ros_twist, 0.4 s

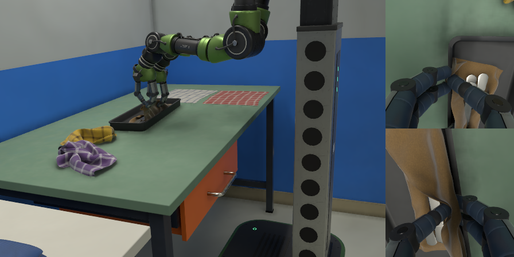R 523 16 869, 0 0 -100, -100 -4 0, 0, tips 0 -6 146, 12 7 148, -12 6 148. L 487 157 901, 0 0 -100, 100 5 0, 0, tips 0 6 145, 12 -6 147, -12 -5 147. Base. Camera -269 1350 1204, 41 -87 -28, -91 -42 -5

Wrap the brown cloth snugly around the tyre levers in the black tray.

right_twist: {linear: {x: -0.025, y: 0.008, z: -0.010}, angular: {x: 0.00, y: 0.00, z: 0.00}}
right_gripper: {position: 0.000}
right_thumb: {thumb_x: 0.000, thumb_y: 0.000, thumb_z: 0.000}
right_index: {index_x: 0.000, index_y: 0.000, index_z: 0.000}
right_middle: {middle_x: 0.000, middle_y: 0.000, middle_z: 0.000}
left_twist: {linear: {x: -0.068, y: 0.001, z: -0.031}, angular: {x: 0.00, y: 0.00, z: 0.00}}
left_gripper: {position: 0.000}
left_thumb: {thumb_x: 0.000, thumb_y: 0.000, thumb_z: 0.000}
left_index: {index_x: 0.000, index_y: 0.000, index_z: 0.000}
left_middle: {middle_x: 0.000, middle_y: 0.000, middle_z: 0.000}
cmd_vel: {linear: {x: 0.000, y: 0.000}, angular: {z: 0.000}}
